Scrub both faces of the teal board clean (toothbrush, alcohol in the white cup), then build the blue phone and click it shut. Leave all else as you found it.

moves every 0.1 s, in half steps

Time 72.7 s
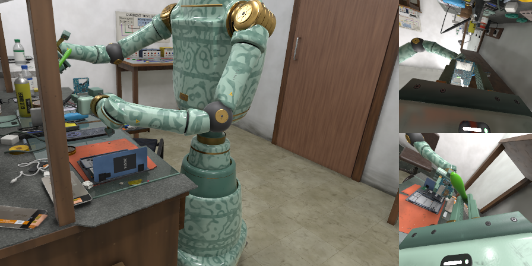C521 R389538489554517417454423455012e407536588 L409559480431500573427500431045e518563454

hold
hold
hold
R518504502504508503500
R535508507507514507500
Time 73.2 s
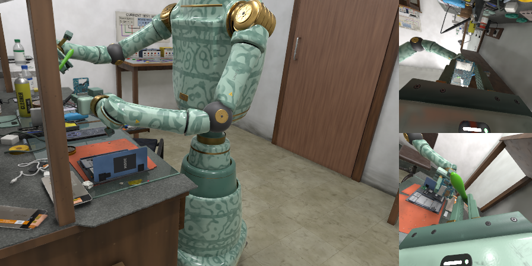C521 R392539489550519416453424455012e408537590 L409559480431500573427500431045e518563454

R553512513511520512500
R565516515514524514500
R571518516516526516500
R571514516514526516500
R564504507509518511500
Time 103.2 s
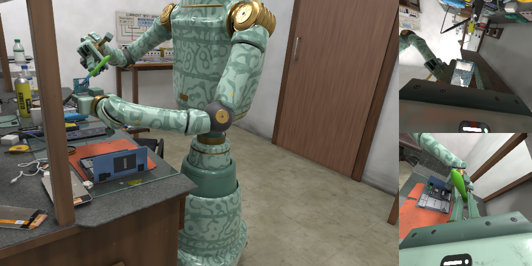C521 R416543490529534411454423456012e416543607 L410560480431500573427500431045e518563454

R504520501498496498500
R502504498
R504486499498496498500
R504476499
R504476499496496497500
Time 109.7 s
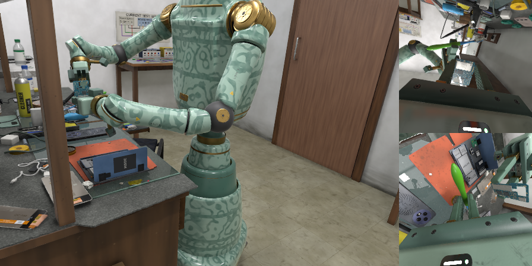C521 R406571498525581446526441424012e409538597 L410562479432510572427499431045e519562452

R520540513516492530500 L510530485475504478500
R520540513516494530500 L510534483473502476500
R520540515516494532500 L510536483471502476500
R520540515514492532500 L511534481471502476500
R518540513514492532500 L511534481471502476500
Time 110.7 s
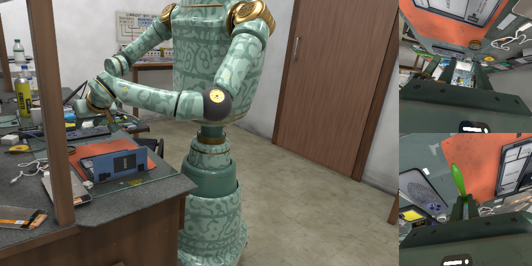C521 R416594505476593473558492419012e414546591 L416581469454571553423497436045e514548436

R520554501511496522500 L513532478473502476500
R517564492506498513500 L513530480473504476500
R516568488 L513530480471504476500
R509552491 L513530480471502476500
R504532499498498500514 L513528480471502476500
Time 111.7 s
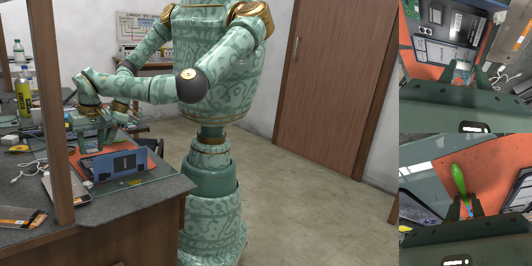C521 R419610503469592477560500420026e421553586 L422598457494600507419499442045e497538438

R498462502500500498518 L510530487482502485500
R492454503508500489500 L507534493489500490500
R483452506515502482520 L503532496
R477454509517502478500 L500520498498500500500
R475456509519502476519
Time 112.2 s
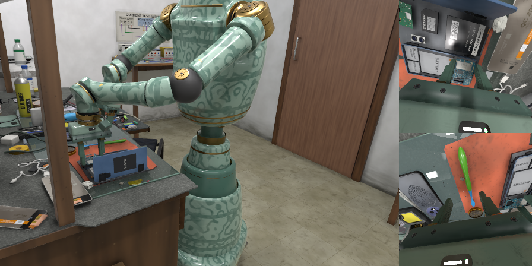C521 R415598505482597486559500420078e416548584 L423606455500600500418500442045e494539443

R477456509520502474500
R479458509519502476508
R483466508515502482500 L502500500
R487476504510500487500
R494488503505500493500
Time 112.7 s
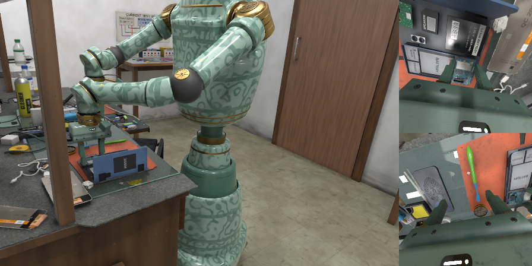C521 R410589507500600500559500419090e409539579 L423606455500600500418500442045e494539443

hold
hold
hold
hold
L500504500
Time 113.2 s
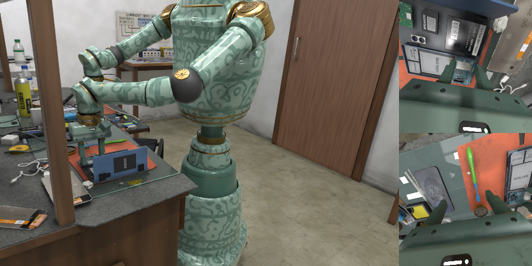C521 R410589507500600500558500419090e409539578 L423606455500600500418500442045e494539443

L500510500
L502508502
hold
hold
hold
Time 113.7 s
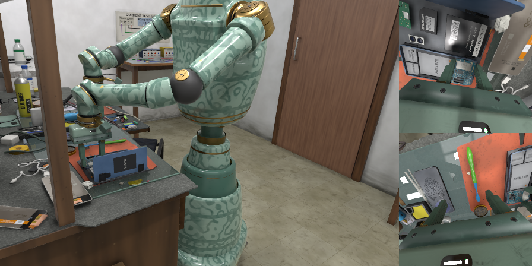C521 R410589507500600500558500419090e409539578 L424607456500600500418500442045e494539443

L500498500
L500496500
L500498500
hold
hold
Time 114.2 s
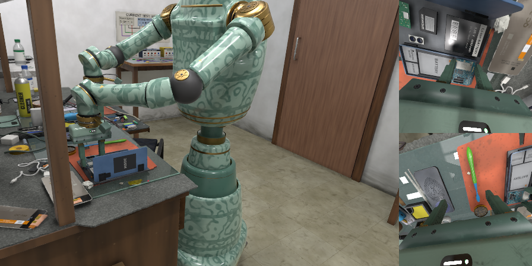C521 R410589507500600500558500419090e409539578 L423607455500600500418500442045e494539443

L502500500
hold
hold
L500498500500500500510
L500498500500500500505
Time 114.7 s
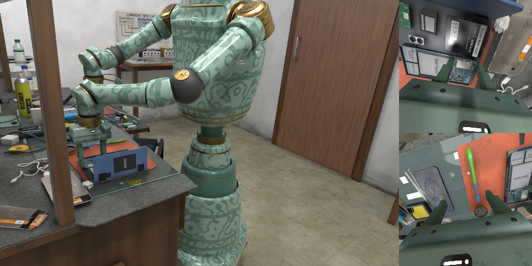C521 R410589507500600500558500419090e409539578 L423607455500600500418500442051e494539443

hold
hold
hold
hold
hold
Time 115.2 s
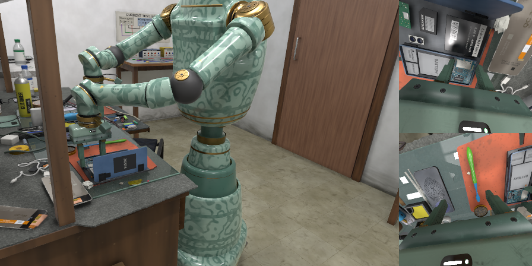C521 R410589507500600500558500419090e409539578 L423607455500600500418500442050e494539443

hold
L502496500
L508486501500496500500
L516480500500492500495
L534484501500482500500
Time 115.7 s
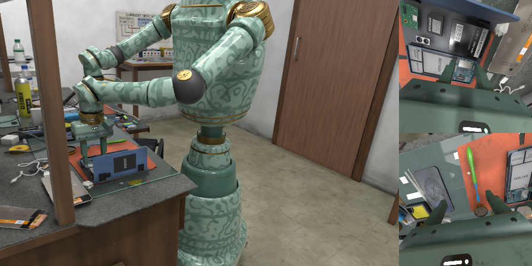C521 R410589507500600500558500419090e409539578 L426604455500600500421500438045e496539441

L551492499500472500496
L561496500500470500500
L561496500500470498496
L559496500500468498500
L557496500502470500500
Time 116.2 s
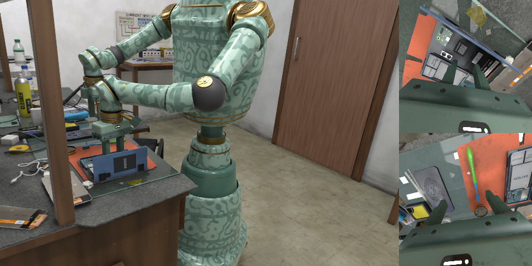C521 R410589507500600500558500419090e409539579 L442603455500600499443499418037e509541432

L546496500502476500500
L532498500500480498500
L516500500500468498500
L504500499500448498500
L500498500500424500500
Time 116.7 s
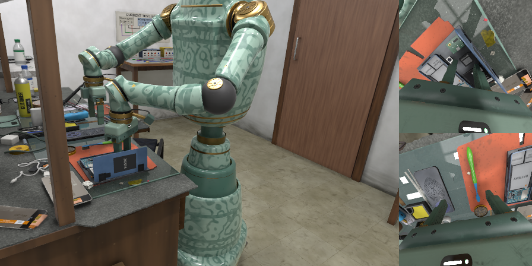C521 R410589507500600500558500419090e409539579 L447603455500600500476500403037e515541429

L500498502500406500500e501506504
L500500500500398500500
L500500500500396500500
L502500500500394500500
L502498502500394500500
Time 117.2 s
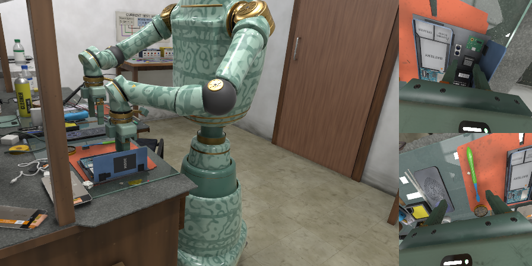C521 R410589507500600500558500419090e409539578 L447603455500600500567500426037e515542429

L500498502498396500500
L500500500498396500500
L500500500500394500500
L502498500500398500500e503506504
L502498500500416500500
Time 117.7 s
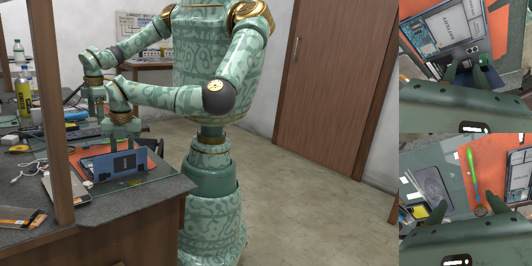C521 R410589507500600500558500419090e409539579 L447603455501600500599499513037e515542430

L500500500500436500500
L500500500500464500500
hold
hold
L500498500
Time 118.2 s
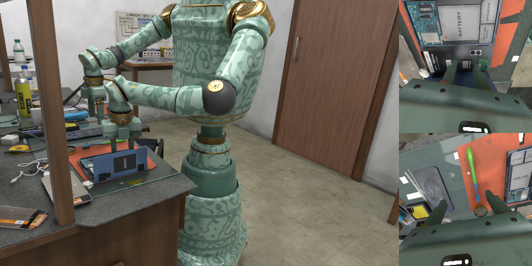C521 R410589507500600500558500419090e409539579 L447603455501600500594499535037e515543430

hold
hold
hold
L506510497500496502497
L513520492500492502500
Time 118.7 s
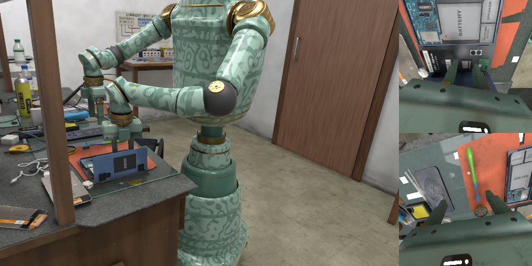C521 R410589507500600500558500419090e409539579 L448604454500600500593500537034e516543430

L511522493500494500500
L504518499500496500500
hold
L500502502
hold
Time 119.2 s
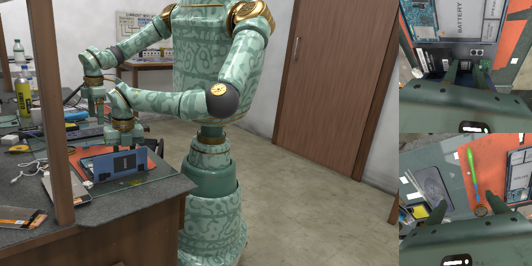C521 R410589507500600500558500419090e409539579 L449607453500600500592500539034e518544430

L502500500500498500491
hold
L500498500
L500498502500500500497
hold
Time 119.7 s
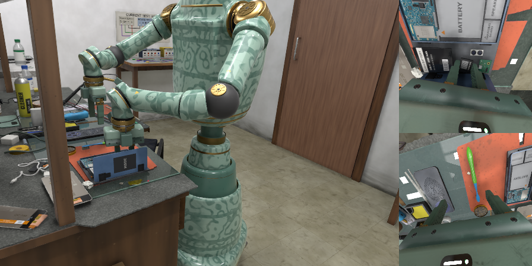C521 R410589507500600500558500419090e409539579 L449607454500600500592500540027e518544430

hold
hold
L499486506500508500500
L496476518500516500500
L491482537498524500500
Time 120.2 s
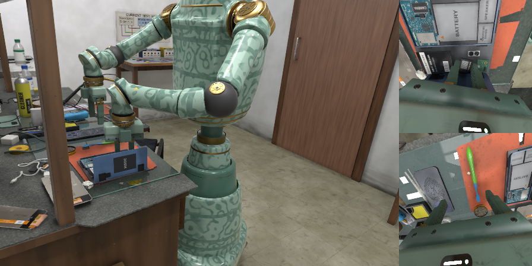C521 R410589507500600500558500419090e409539579 L448604456500600500595500533027e517544430

L488494559500530500500
L485500569500532500500
L485500569500532500500
L485500569500534500500
L485498565500532500500
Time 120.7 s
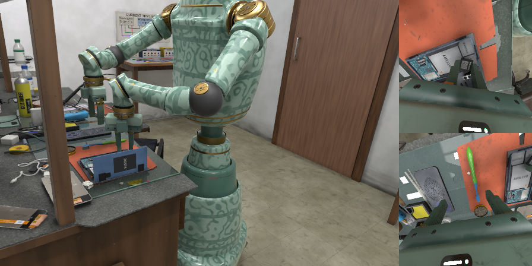C521 R410589507500600500558500419090e409539578 L444604475500600500600500502027e508546437

L489498551500524500500
L493500535500520500500
L498500518502534500500
L499498506502552500500
L500498500500576500500
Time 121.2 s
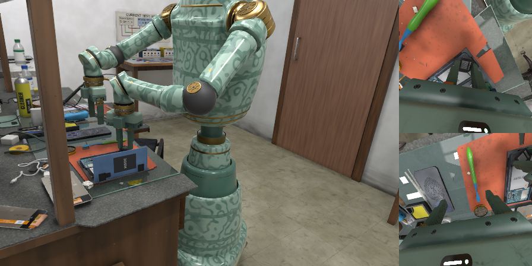C521 R410589507500600500558500419090e409539578 L443604481500600500594500465027e504546441

L500500500500594500500
L500500500500602500500
L502500500500604500500
L502498500500604498500
L500498500500604498500
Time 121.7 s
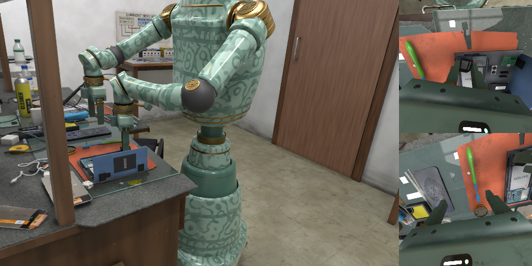C521 R410589507500600500558500419090e409539579 L443604481500600500524500403027e503545440

L500498500502606500500
L500500500502606500500e502502500
L500500500500604500500
L502500500500600500500
L502498500500584500500
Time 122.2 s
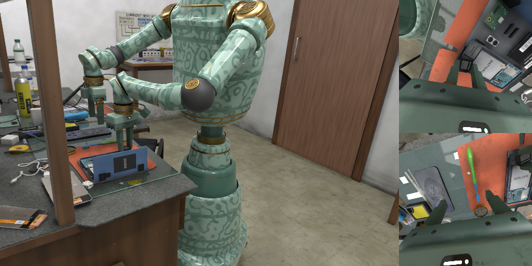C521 R410589507500600500558500419090e409539579 L443604481500600500434500425027e503544440

L502500500500564500500
L500508500500536500500
L500514500
L500510502
hold
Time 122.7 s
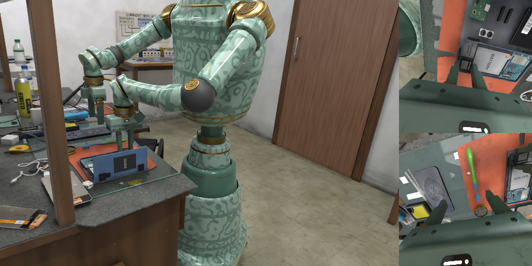C521 R410589507500600500558500419090e409539579 L443606481500600500418500442027e503545440

L500500500
hold
hold
hold
hold
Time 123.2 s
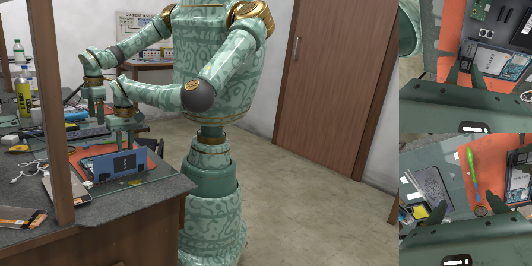C521 R410589507500600500558500419090e409539579 L443606481500600500419500442027e503545440

L500502502
L500504502500498500500
L500504502
hold
hold
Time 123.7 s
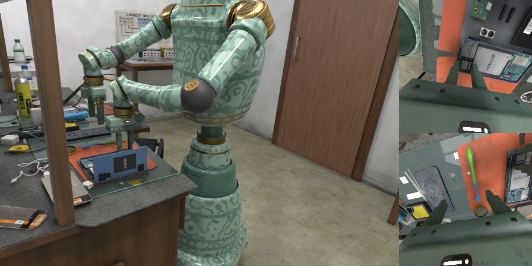C521 R410589507500600500558500419090e409539579 L442607481500600500419500441027e503545441

L502498500500500500505
hold
L500500500
hold
hold
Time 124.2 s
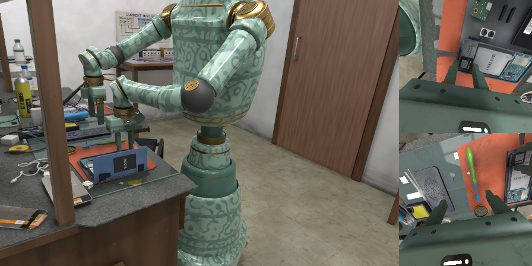C521 R410589507500600500558500419090e409539579 L443607481500600500419500441032e503545441

hold
L502496500
L505486495500502500500
L510478487500508500500
L520482472500518500500
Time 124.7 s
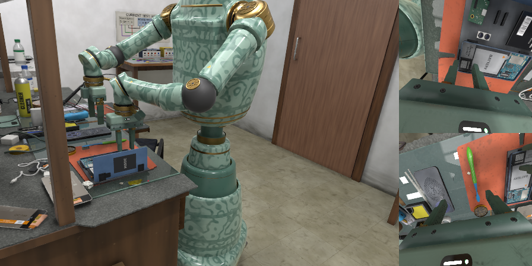C521 R410589507500600500558500419090e409539579 L444604479500600500417500445032e503544439

L530492458500528500500
L535494452500532500500
L537496450500532500503
L535496452500532500500
L532496454500530500500
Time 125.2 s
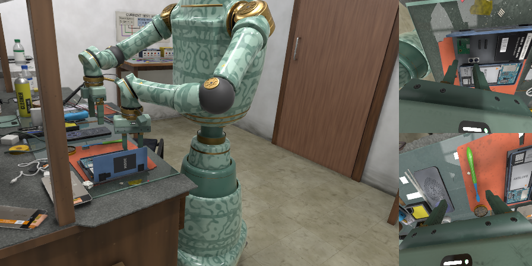C521 R410589507500600500558500419090e409539579 L453603466500600500404500472035e514541429

L525496463500524498500
L517496476500520498500
L510498489500530500500
L504500497500548500500
L500500500500572500500
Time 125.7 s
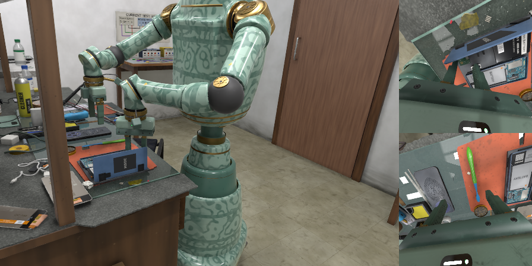C521 R410589507500600500558500419090e409539579 L456602461500600500400500507035e519539426

L500498500500590500500
L500498500500598500500e502504502
L500500500500598500500
L502500502502598500500
L500498502502600500500
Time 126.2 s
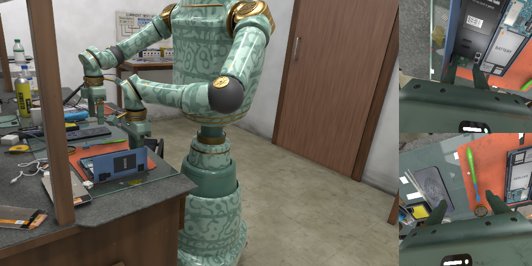C521 R410589507500600500558500419090e409539579 L456602461500600500446500584035e519540426

L500498500500600500500
L500500500500600500500
L502500500500598500500
L502498500500598500500
L500498500500600500500
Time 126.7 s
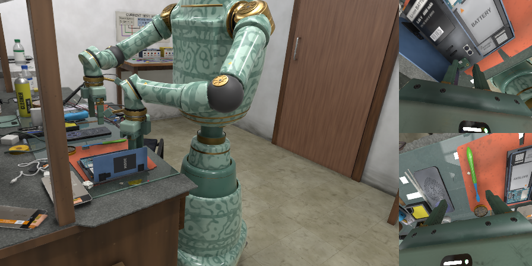C521 R410589507500600500558500419090e409539579 L456602461500600500537500593035e519539425

L500500500502596500500
L500500500502580500500
L500498500500560500500
L502498500500532500500
L502500500500510500500
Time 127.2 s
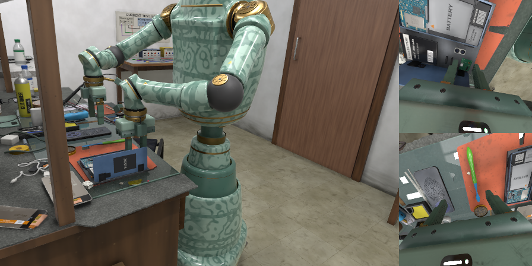C521 R410589507500600500558500419090e409539579 L456602461500600500580500559035e519538425

L500500500
hold
hold
hold
hold
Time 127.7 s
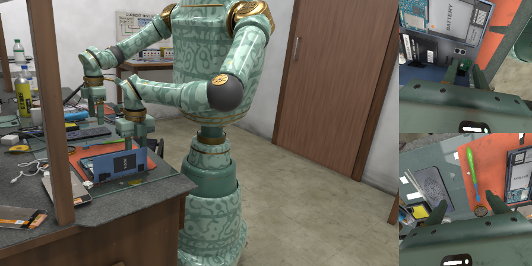C521 R410589507500600500558500419090e409539579 L456602461500600500580500560035e519538425

L509510495500504500500
L515522490500506500500
L511524491500502500500
L504520497500498500500
L502512500
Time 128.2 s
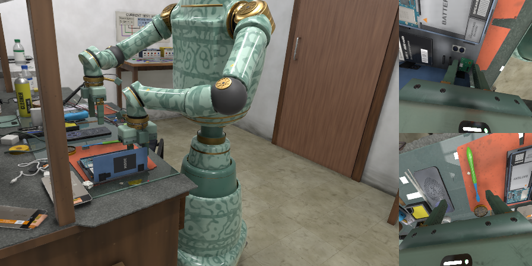C521 R410589507500600500558500419090e409539579 L458608459500600500581500558035e521540425

hold
hold
L500498500500498500490
hold
hold
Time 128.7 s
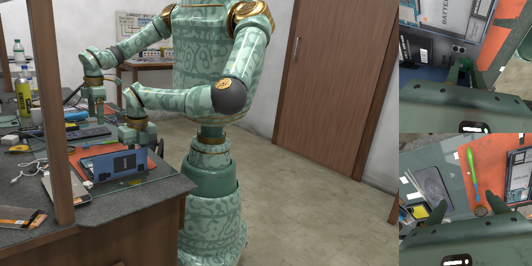C521 R410589507500600500558500419090e409539579 L458608459500600500581500559027e521540425

hold
L500500500500500500497
hold
hold
L497486508
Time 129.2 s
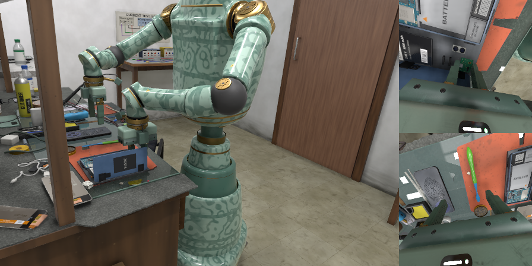C521 R410589507500600500558500419090e409539579 L458608460501600500581500559027e521540426

L490476515500496502500
L480482528500482502500
L470494542500468500500
L467498548500464498500
L468498546500466500500e460514531
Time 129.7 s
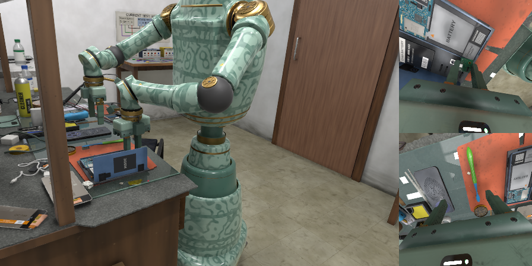C521 R410589507500600500558500419090e409539579 L451604469500600500565500576027e513541429

L473498537500472500500
L482500526500476500500
L490500513498464502500
L497498504498448502500
L502498500500426500500
